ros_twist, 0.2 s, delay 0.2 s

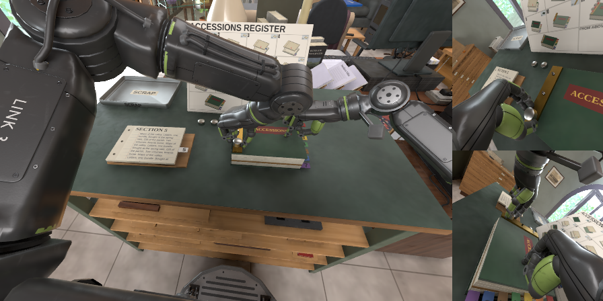R 497 -129 68, 7 35 -93, 19 92 36, 0, tips 21 44 80, 16 52 126, 6 44 75, -10 40 66, -20 34 61. L 443 18 81, 0 0 -100, -52 -85 0, 23, tips 15 -27 125, 24 -64 125, 6 -67 125, -10 -43 55, -22 -42 51. Base. Head 7 49. Camera 98 7 432, 65 8 -75, 12 -99 0

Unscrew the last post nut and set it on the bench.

right_twist: {linear: {x: 0.000, y: 0.000, z: 0.000}, angular: {x: 0.00, y: 0.00, z: 0.00}}
right_gripper: {position: 0.000}
right_thumb: {thumb_x: 0.000, thumb_y: 0.000, thumb_z: 0.000}
right_index: {index_x: 0.000, index_y: 0.000, index_z: 0.000}
right_middle: {middle_x: 0.000, middle_y: 0.000, middle_z: 0.000}
right_ring: {ring_x: 0.000, ring_y: 0.000, ring_z: 0.000}
right_little: {little_x: 0.000, little_y: 0.000, little_z: 0.000}
left_twist: {linear: {x: -0.006, y: 0.001, z: -0.003}, angular: {x: -0.02, y: 0.02, z: -2.10}}
left_gripper: {position: 0.028}
left_thumb: {thumb_x: -0.001, thumb_y: 0.006, thumb_z: 0.001}
left_index: {index_x: 0.000, index_y: -0.007, index_z: 0.000}
left_middle: {middle_x: 0.000, middle_y: 0.000, middle_z: 0.000}
left_ring: {ring_x: 0.001, ring_y: 0.008, ring_z: 0.020}
left_little: {little_x: -0.003, little_y: 0.002, little_z: 0.015}
cmd_vel: {linear: {x: 0.000, y: 0.000}, angular: {z: 0.00}}
head: {pan: 0.00, tilt: 0.00}
